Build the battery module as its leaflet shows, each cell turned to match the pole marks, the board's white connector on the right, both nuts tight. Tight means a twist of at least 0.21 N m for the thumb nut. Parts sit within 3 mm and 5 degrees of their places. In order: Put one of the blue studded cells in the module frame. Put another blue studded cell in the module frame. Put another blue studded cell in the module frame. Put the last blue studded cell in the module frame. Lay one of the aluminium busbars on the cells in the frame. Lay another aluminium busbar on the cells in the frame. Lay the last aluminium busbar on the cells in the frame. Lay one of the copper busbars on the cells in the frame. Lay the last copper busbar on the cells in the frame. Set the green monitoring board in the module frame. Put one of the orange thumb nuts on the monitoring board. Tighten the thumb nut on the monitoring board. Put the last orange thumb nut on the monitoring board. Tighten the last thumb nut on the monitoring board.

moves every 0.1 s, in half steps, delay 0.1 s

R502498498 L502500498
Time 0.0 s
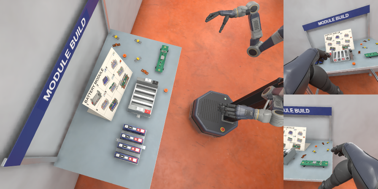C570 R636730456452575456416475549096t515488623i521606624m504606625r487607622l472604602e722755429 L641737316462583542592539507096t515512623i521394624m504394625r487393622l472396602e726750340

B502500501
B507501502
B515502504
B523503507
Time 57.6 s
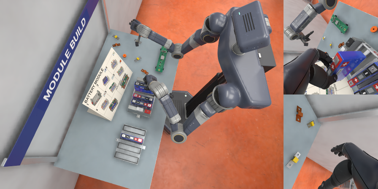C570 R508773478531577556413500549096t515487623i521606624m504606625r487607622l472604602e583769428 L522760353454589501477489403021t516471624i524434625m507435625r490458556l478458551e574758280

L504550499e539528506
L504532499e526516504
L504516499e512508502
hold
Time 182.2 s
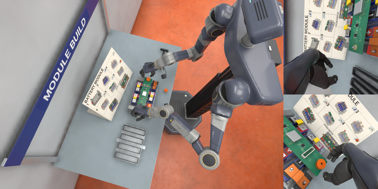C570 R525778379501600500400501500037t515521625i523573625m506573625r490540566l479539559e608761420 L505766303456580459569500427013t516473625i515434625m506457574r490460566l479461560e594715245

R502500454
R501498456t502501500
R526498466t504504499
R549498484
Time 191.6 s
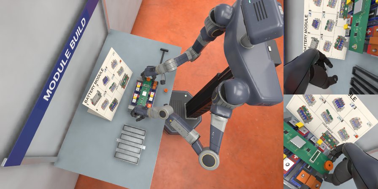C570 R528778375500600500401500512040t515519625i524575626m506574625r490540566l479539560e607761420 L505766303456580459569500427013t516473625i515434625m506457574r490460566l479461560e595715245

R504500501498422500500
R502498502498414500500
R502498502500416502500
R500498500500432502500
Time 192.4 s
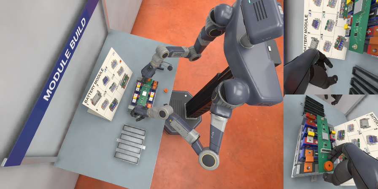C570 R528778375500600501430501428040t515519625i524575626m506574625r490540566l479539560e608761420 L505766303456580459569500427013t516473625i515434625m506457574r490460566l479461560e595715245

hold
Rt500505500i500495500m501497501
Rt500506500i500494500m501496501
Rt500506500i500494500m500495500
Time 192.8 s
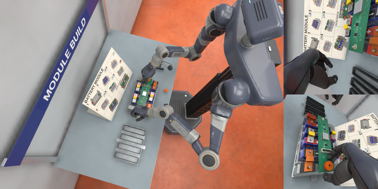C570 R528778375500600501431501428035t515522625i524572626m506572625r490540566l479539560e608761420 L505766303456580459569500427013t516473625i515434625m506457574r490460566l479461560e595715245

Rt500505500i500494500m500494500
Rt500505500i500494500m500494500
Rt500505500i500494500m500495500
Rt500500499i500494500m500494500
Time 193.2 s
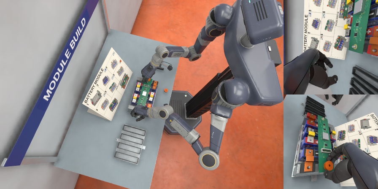C570 R528778375500600501431501428024t515527625i524565626m506566626r490540566l479539560e608761420 L505766303456580459569500427013t516473625i515434625m506457574r490460566l479461560e595715245

Rt500503499i500498499m500499499
Rt502518495i498492497m500493497r500500499l500500499
Rt504533487i497485494m499487493r500500497l500500497
Rt505541481i497480492m499482491
Rr500500497l501500497
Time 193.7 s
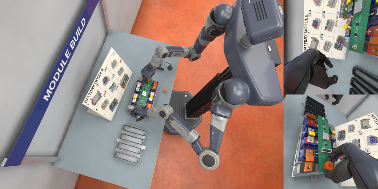C570 R528778375500600501431501428019t514529624i524563625m506563625r490540564l479539558e608761420 L505766303456580459569500427013t516473625i515434625m506457574r490460566l479461560e595715245

Ri496479492r500500497
Rt505532487i496483494m498485494l500500498
Rt505528490i497485495m498487495r500500497l500500498
Rt506530488i498484494m499486494l500500498
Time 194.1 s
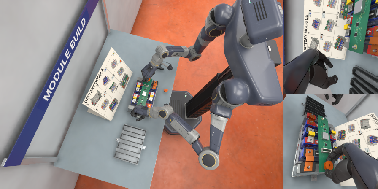C570 R528778375500600500431501428018t513530624i523563626m506563625r491540561l479540555e608761420 L505766303456580459569500427013t516473625i515434625m506457574r490460566l479461560e595715245

Rt507534485i497482493m500485492r499500497l500501498
R502498502500504500500t507539481i497479491m500482491r499501498l500501498
R502498500500512500500l500501498
R504498501500524500500r500501499
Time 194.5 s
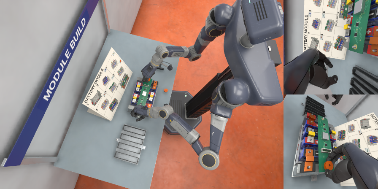C570 R528778375500600500429501430017t513530624i526562625m506563625r490540558l479541552e609761420 L505766303456580459569500427013t516473625i515434625m506457574r490460566l479461560e595715245

R504498501500536500500t507536484i495482493m499484492r500501499l500501499
R504498501500542502500t509537483i494482493m498482492r500501499
R502498502500542502500t511539481i494481492m498481490r500501499
R501498504500544500500t512539481m498480490r500501499
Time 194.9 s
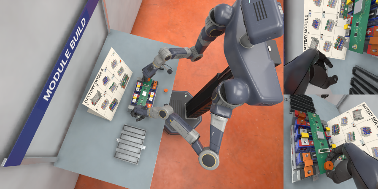C570 R528778375500600500415500448017t511530624i525561625m507564625r490541557l478542551e612762420 L505766303456580459569500427013t516473625i515434625m506457574r490460566l479461560e595715245

R499498506500544500500r500502499
R499498506500544500500t514538481m497478489
R499498508500546500500
R498498510502546500500t518538481i496484493
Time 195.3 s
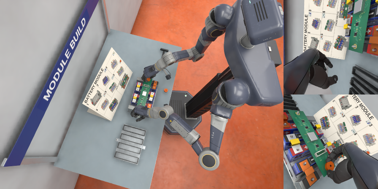C570 R528778374500600499402500481016t507531623i524558624m508566626r490543556l478542551e612762420 L505766303456580459569500427013t516473625i515434625m506457574r490460566l479461560e594715245

R500498510502546500500
R500498510500540500500t521537481m498477488
R498498512500532498500
R498498512502522498500t522537482i496484493m501477489
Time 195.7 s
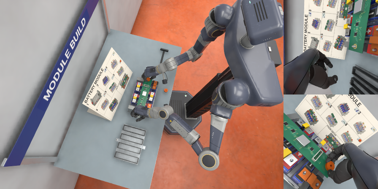C570 R528779374500600499400500507014t506532622i525558624m504565625r490543556l478542551e609761420 L505766303456580459569500427013t516473625i515434625m506457574r490460566l479461560e594715245

R500496512502512500500t522537481i496483492m505481491
hold
Rt521537481i494482492m500479490
R499498508
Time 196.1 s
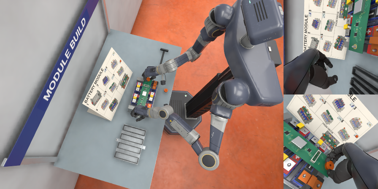C570 R528778374500600499401500516014t508532623i527559625m504564625r490543556l478542551e607761419 L505766303456580459569500427013t516473625i515434625m506457574r490460566l479461560e594715245

Rt512520493i496490496m501489495
Rt500501500i501500500m501500500
Rt500499500i502501500m501501500
Rt501498500i501503500m500502500
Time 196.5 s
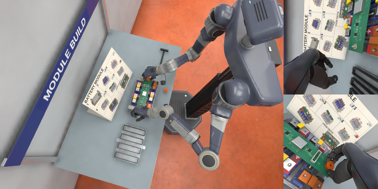C570 R528778374500600500401500516015t508531623i526559625m504565625r490543556l478542551e607761419 L506766303456580459569500427013t516473625i515434625m506457574r490460566l479461560e594715245

Rt501497500i500504500m500503500
Rt503492500i500508500m500508500r500499502l500499501
Rt505488501i499513500m501509500r500496504l500499503
Rt505492501i498510500m502505500r500499505l500499503
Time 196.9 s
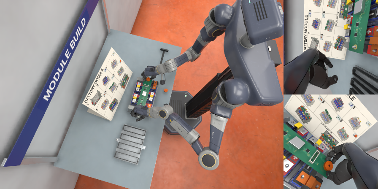C570 R528778375500600500401500517026t509526623i527565625m504569625r490543556l478541551e606761419 L505766303456580459569500427013t516473625i515434625m506457574r490460566l479461560e594715245

Rt504497501i497505500r500499503l501498504
Rr500501504l501499505
hold
Ri499499500r500500503
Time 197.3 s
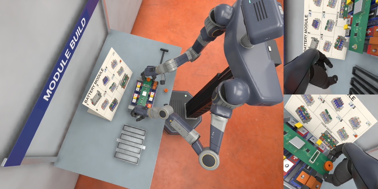C570 R528778375500600500401500517040t514519624i525575625m506574625r490541562l479539557e606761419 L505766303456580459569500427013t516473625i515434625m506457574r490460566l479461560e595715245

Rl500500502
Rt501500500r500500502
Rr500499501
R502494502t501499500i500501501m500501500r500499501 L505498493500498500500
R502488502 L508498477500494500500
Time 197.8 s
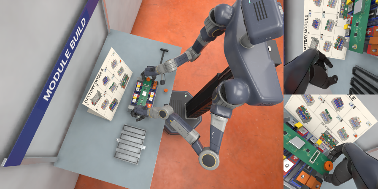C570 R528778375500600500401500517040t515519625i524574625m506574625r490541565l478539560e606761419 L506766303456580459569500427013t516473625i515434625m506457574r490460566l479461560e595715245

R506480501500494500500i500501500 L514496454500488500500
R512472500500484500500 L523496425500482500500
R518470499500470500500 L528494403500480500500
R527476496500454500500 L532494390498476500500
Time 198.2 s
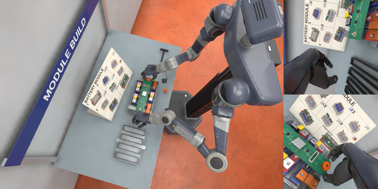C570 R529773375500600500400500508042t515518625i524575625m506575625r490540566l478539560e606761419 L509765289461580455576500435013t516473625i515434625m506457574r490460566l479461560e603713243

R531484495500440500500 L533494384498474500500e571468489
R535494494500434500500 L531494384500474500500e564462492
R535500494500430500500 L529494383500474500500
R535504494500428500500 L529494383500474500500
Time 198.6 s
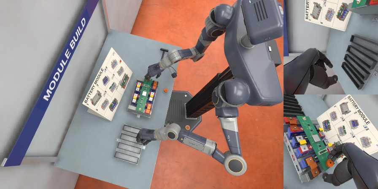C570 R536771373500600500407500463042t515518625i524575625m506575625r490540566l478539560e613762420 L516764263470580448587500451013t516473625i515434625m506457574r490460566l479461560e619706240

R537506494498428500500 L531494387500476500500
R537508494498430500500 L529494395498478500500
R538510492500430500500 L522494414498480500500
R538516492500428500500 L516496442500486500500
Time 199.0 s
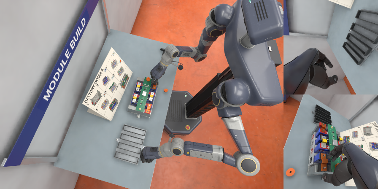C570 R544772371500600500439500420042t515518625i524575625m506575625r490540566l478539560e617761419 L522763239480580443594500467013t516473625i515434625m506457574r490460566l479461560e629700241

R535524494500428500500 L509498469500492500500
R537534494500430500500 L506498491
R537542494500430500500
R537548494500428500500
